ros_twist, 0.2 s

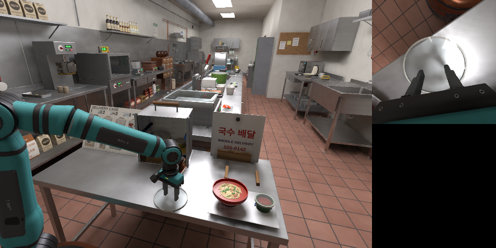R 266 -525 22, 0 0 -100, 51 86 0, 50. Base. Camera -412 -630 634, 93 5 -36, 6 -100 1

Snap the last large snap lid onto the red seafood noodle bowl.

twist: {linear: {x: -0.089, y: -0.119, z: 0.000}, angular: {x: 0.00, y: 0.00, z: 0.00}}
gripper: {position: 0.050}
cmd_vel: {linear: {x: 0.000, y: 0.000}, angular: {z: 0.00}}
